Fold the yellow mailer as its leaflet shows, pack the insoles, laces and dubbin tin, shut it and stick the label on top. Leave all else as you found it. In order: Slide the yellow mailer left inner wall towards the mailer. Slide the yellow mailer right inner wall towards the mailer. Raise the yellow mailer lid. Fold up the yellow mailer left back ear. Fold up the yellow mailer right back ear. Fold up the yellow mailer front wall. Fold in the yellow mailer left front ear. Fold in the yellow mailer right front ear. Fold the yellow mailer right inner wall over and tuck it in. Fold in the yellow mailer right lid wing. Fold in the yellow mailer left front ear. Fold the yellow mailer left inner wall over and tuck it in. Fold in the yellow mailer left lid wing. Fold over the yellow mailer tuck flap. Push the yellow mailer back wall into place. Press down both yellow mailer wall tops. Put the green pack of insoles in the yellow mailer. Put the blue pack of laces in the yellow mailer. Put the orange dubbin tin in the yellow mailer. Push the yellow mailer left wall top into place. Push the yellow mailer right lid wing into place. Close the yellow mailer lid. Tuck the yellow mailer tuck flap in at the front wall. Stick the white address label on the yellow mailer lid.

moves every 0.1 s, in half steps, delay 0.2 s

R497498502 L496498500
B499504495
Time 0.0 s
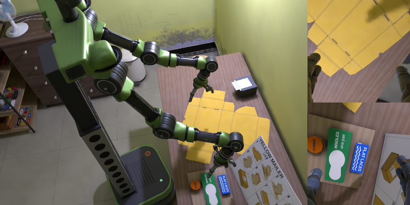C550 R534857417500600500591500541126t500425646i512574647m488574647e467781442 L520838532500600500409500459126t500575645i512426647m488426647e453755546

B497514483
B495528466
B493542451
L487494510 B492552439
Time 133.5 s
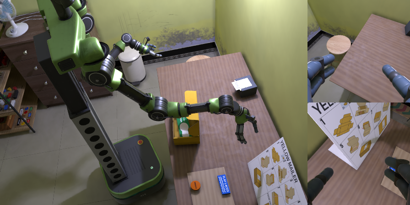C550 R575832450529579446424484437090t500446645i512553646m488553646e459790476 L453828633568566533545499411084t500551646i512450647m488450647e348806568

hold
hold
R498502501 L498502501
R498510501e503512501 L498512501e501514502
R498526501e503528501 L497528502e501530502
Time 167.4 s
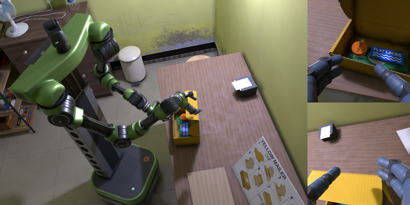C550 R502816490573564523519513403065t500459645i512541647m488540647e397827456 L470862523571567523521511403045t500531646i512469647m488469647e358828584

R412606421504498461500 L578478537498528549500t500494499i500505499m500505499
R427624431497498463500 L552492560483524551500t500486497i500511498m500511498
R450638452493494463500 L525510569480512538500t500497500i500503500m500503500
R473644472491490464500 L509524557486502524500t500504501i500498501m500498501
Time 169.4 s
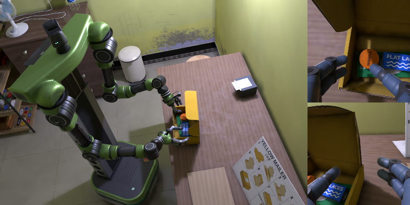C550 R488856475590531530532500405065t500459645i512541647m488540647e357839451 L484867535546589509502508400038t500528645i512473647m488473647e375837556

R511500515 L498510501
R524500530500504500500 L499522503
R534500541 L499530503
R534498541499506498500 L500530504
R522498527 L501520502
R511500519500504500500 Lm500497501
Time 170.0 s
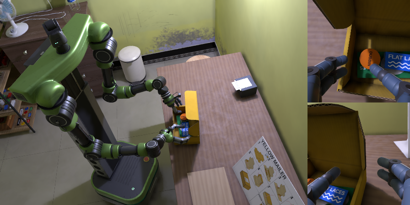C550 R493856481591531528530500405065t500459645i512541647m488540647e361839452 L484870535546588509502508400036t500528645i512473647m488475646e374837556

R503500535500512500500 Lm500494502
R501500564500522500500
R507496586500526500500 Lm500493503
R517492589500524500500 L497510504m500492503
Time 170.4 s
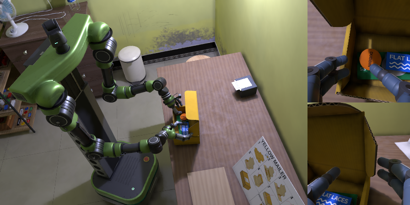C550 R494856485592531524525500403065t500459645i512541647m488540647e361839453 L484871535546588509502509400036t500528645i512473647m488477645e374837556

R535492583500516500500i500499500
R550496573 Lm500491503
R562500557500498500500
R559502540500492500500i500498500 Lm500499500
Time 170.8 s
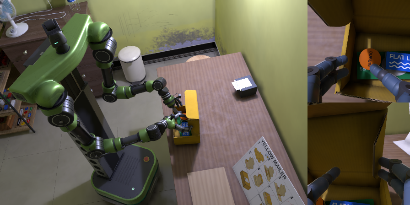C550 R500855501594531511512500401065t500459645i512541647m488540647e366838456 L484872535545589509502509400039t500528645i512473647m488471647e374837556

R539500521 Lm500503499
R510500506i500498500 Lm500504499
R459498484i500498500 Lm500503499
R415500467
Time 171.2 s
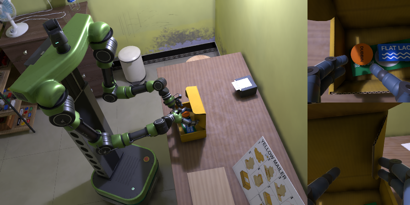C550 R508856506594531514515500401065t500459645i512541647m488540647e374836459 L484872536545589509502508400039t500528645i512473647m488470647e374837556

R399500458
R408498458i500500499
R428498462i500501500
R447498470i500501500
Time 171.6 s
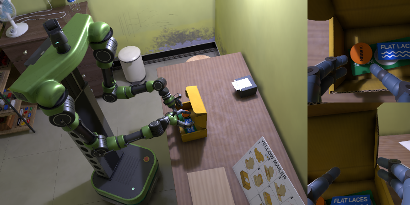C550 R495856501594531515515500401064t500459645i512539647m488540647e360839454 L484872536546589508502508400038t500528645i512473647m488472647e374837556

R468500484
R484500493
hold
R497498499
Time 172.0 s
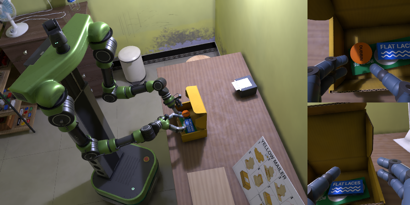C550 R486856497594531515515500401065t500459645i512540646m488540647e352839453 L484872535546589509502508400038t500528645i512473647m488472647e374837556

hold
R497494499t500504500i500496500m500496500 L497496499t500504500i500496500m500496500
R495474491498496505500t500512500i500488500m500488500 L493478499t500513500i500487500m500488500
R495446480493494513500t500512500i500488500m500488500 L490460494t500521500i500480500m500480500
R509408467486492524500t500512500i500488500m500488500 L483444473503496501500t500519500i500481500m500482500
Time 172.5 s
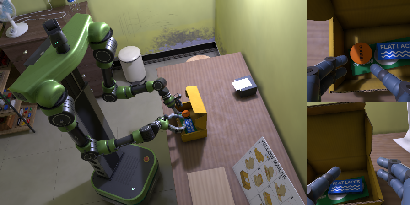C550 R486854496593533516517500401051t500466645i512534647m488534647e352839453 L484870535546589509502508400052t500536646i512466647m488466647e374837556

R528384459479492532500t500505500i500496500m500496500 L478444444505492502500
R556372464479492537500t500508498i500494499m500494499 L470458414508488486500
R579374477483492539500t500503500i500497500m500497500 L461480401511486466500
R601384501495494544500t500504500i500495500m500495500 L428504416511492450500
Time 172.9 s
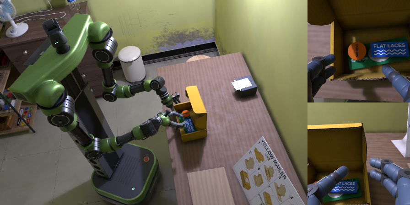C550 R490838491586548516522494403036t500474645i512526646m488527647e365838454 L481862528546588513507511401082t500551646i512451647m488451647e374837559

R612400524507498549500t500501500i500499500m500498500 L401518445508500445500m500499500
R613422554524508555500t500512496i500490497m500490497 L385536475498512446500
R604442572533518559500t500501500i500498500m500498500 L392550491485520453500
R579454575532524553500t500505499i500495499m500495499 L412552499478526464500
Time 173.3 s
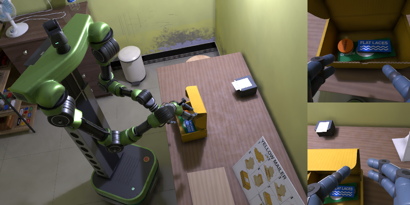C550 R509821493569570519524502403025t500479644i512521646m488521646e400825458 L467864516569570519513514402083t500551645i512450647m488450647e364830582

R551458563523524542500t500495503i500503502m500503502 L435546502477524476500
R524472539513516523500i500502501m500502501 L461528499486516487500
R507484517 L478512498
Rt500498500
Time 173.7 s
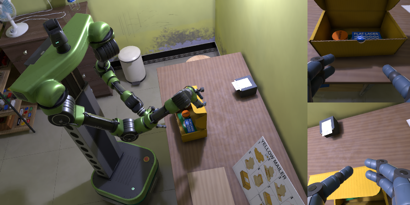C550 R520814505550583523508522403023t500480645i512520646m488520646e417811463 L455872516581558502502501400083t500551645i512450647m488450647e359820600

hold
R497500499500500500500
hold
hold
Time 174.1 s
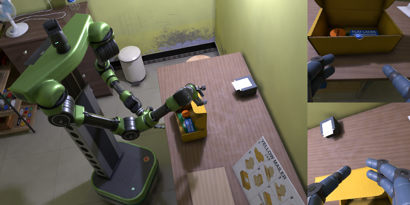C550 R520814505550583523507522403026t500478645i512521646m488521647e417811463 L455872515582557501501500400083t500551645i512450647m488450647e359820600

L497500499 B502497505
B508490518
B516480537
B523471552
